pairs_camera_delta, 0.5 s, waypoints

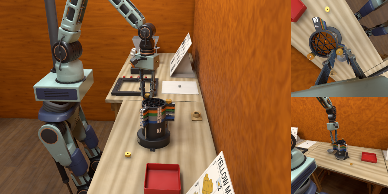R 9 -22 1324, 1 92 39, -87 -19 46, 34. Base. Camera 718, -1 -92 -39

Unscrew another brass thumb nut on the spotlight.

position x=+0 y=+0 z=+0 rotation rx=+0.1 ry=+42.4 rz=+17.9 grip=-20 | base forward=+0 left=+0 turn_left=+0.0
